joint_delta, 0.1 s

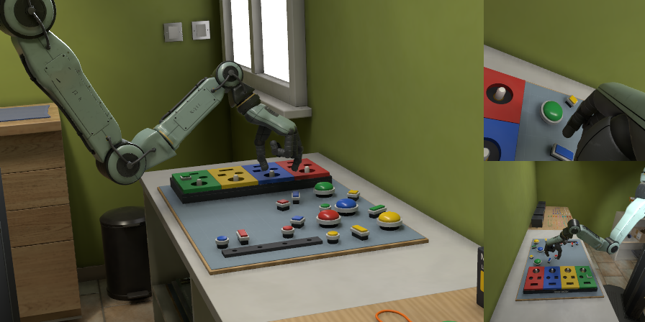R joints -34 22 104 -23 -97 32, 604 271 101, -1 0 -100, 99 -13 -1, 37, tips 19 18 148, 20 95 150, 8 53 89, -13 48 79. Torso joints 611. Base. Camera 678 -1611 572, -9 97 -24, 100 8 -5

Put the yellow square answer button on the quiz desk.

R529556404486531541500t500500500i500500500m500500500r500500499 B500500500
